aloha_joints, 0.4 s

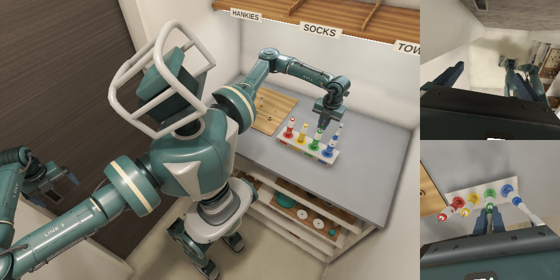R joints 99 71 80 110 -93 -90 -98, -171 -541 181, 0 -1 -100, -99 -10 0, 12. L joints 24 103 -13 123 -74 93 -151, 311 402 251, 0 0 -100, 0 -100 0, 110. Torso joints 395. Base. Camera -375 241 943, 51 -40 -76, -69 -72 -9
[0.425, 1.798, -0.234, 2.150, -1.289, 1.620, -2.628, 1.00, 1.737, 1.242, 1.391, 1.928, -1.619, -1.572, -1.708, 0.11, 0.395, 0.000, 0.000, 0.000]

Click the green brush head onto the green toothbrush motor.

[0.424, 1.798, -0.231, 2.152, -1.288, 1.622, -2.625, 1.00, 1.747, 1.243, 1.419, 1.928, -1.610, -1.535, -1.708, 0.00, 0.395, 0.000, 0.000, 0.000]
